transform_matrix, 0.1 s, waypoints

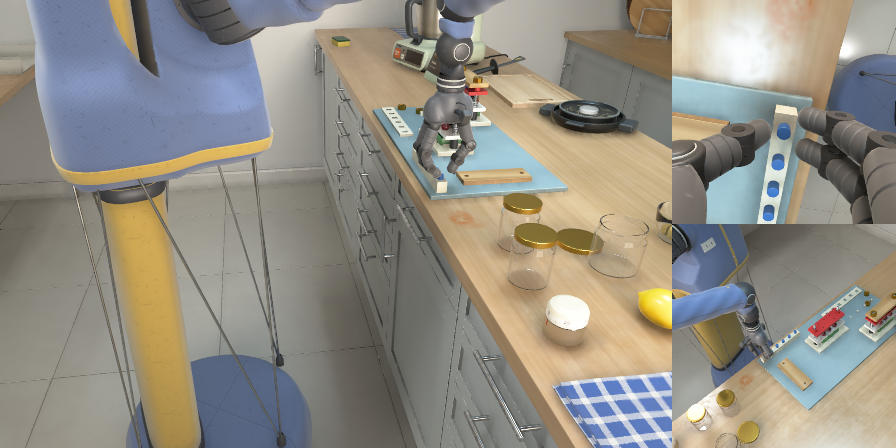R 532 -272 995, 1 0 -100, -98 18 -1, 22, tips 0 -23 177, 15 21 178, -15 21 178. Base. Camera -206 -1273 1518, 37 79 -48, 91 -42 0
matrix: -0.181 -0.983 0.008 0.532 -0.983 0.181 0.002 -0.272 -0.004 -0.007 -1.000 0.995; gripper: 0.022; thumb: 0.000 -0.023 0.177; index: 0.015 0.021 0.178; middle: -0.015 0.021 0.178
base: 0.000 0.000 0.000

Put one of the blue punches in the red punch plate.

matrix: -0.181 -0.983 0.008 0.531 -0.984 0.181 0.003 -0.273 -0.005 -0.007 -1.000 0.983; index: 0.015 0.022 0.178; middle: -0.015 0.022 0.178
base: 0.000 0.000 0.001
